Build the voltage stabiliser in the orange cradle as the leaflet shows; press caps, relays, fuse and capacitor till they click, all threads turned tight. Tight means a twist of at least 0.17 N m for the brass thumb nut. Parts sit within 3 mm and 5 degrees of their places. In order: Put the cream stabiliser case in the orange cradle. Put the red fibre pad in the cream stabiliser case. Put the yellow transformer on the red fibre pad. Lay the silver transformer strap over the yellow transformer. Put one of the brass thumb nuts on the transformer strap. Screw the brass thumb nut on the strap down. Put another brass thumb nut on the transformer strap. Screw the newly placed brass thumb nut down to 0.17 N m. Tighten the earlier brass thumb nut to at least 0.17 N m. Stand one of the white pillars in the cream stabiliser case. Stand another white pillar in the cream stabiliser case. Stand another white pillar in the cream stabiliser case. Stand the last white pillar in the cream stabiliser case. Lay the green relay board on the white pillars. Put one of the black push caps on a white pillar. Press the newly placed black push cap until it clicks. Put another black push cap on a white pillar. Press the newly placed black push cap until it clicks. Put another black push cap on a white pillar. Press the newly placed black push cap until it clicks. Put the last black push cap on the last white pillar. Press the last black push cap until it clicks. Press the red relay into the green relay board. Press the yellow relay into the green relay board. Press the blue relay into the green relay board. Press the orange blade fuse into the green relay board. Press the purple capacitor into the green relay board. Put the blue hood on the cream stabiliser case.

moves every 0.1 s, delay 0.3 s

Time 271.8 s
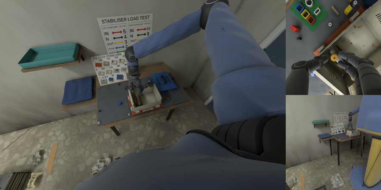C553 R483668385500600500591500459029t500473676i515525678m485525678e577531387 E483553

R500500497500451500500t500498501e494490499
R499500497500451500500
R500501497500451500500t500497501
R500500498500451500500t500499500e493490499
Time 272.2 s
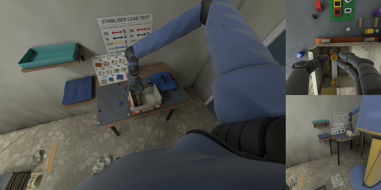C553 R483668385500600500595500530027t500476676i515525678m485525678e575526387 E483553

R501500499500451500500
R500499499500451500500
R500500499500457500500e491489498
R500499499500475500500
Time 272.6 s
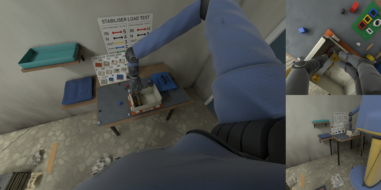C553 R483669384500600500552500585029t500473677i515525678m485525678e572521386 E483553

hold
hold
Rt500501500i500499500m500499500
Rt500504500i500496500m500495500
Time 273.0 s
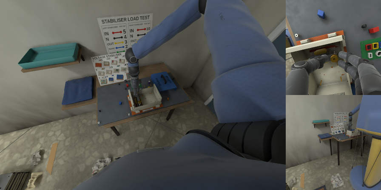C553 R484669384500600500497500600029t500473676i515525678m485525678e568516386 E483553

hold
R499499499500501500500t500504500i500496500m500495500
R499499499500502500500t500504500i500496500m500495500
R499498498501505500500t500504500i500496500m500495500
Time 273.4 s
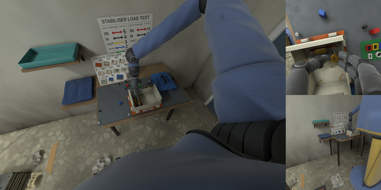C553 R484669384500600500496500600027t500474676i515524678m485524678e568516386 E483553

R499498498501510500500t500504500i500496500m500500499
R499499498500520500500t500499500i500496500m500501499
R498499498500530500500t500504498i500497499m500494498
R498499499500536499500t500511496i500492497m500489497
